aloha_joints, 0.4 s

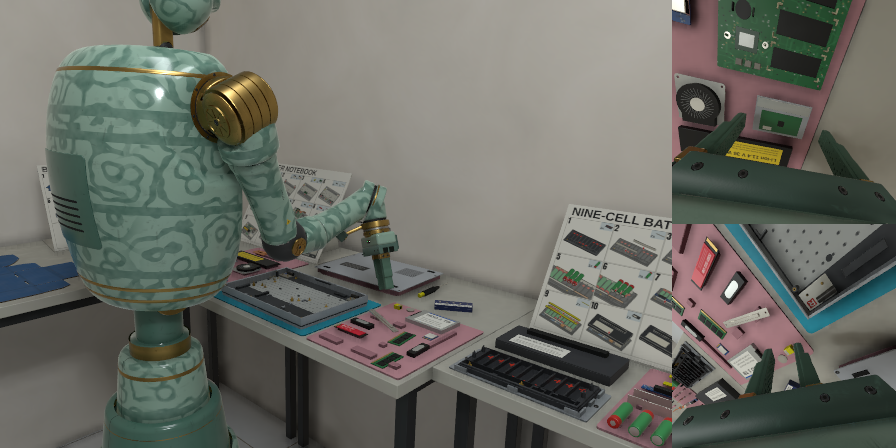R joints 28 -12 0 81 22 -141 77, 466 -230 64, -8 -33 -94, 44 84 -33, 28. L joints 63 64 -91 101 90 -76 64, 397 356 52, 0 0 -100, 0 100 0, 101. Torso joints 399. Base. Camera -538 -1045 506, 70 68 -22, 70 -71 1
[1.096, 1.109, -1.586, 1.763, 1.575, -1.328, 1.113, 0.92, 0.491, -0.215, 0.006, 1.419, 0.392, -2.457, 1.340, 0.25, 0.399, 0.000, 0.000, 0.000]

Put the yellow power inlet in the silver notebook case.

[1.097, 1.111, -1.585, 1.765, 1.576, -1.329, 1.113, 0.92, 0.521, -0.232, 0.103, 1.415, 0.430, -2.461, 1.576, 0.25, 0.398, 0.000, 0.000, 0.000]
